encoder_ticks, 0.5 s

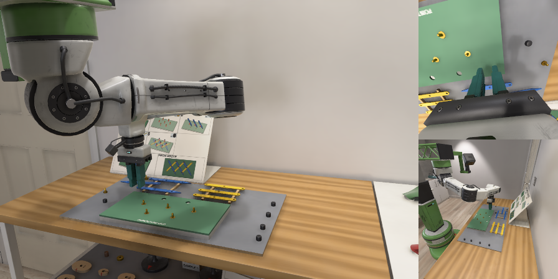R joints 31 85 -102 109 -98 81 -105, 699 163 75, 0 0 -100, -8 100 0, 20. Torso joints 414. Base. Camera -76 -484 461, 87 43 -25, 44 -90 -4
2403,3020,893,3290,933,2967,850,20,414,0,0,2048

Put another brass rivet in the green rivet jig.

2193,3000,929,3120,944,2981,888,20,413,0,0,2048
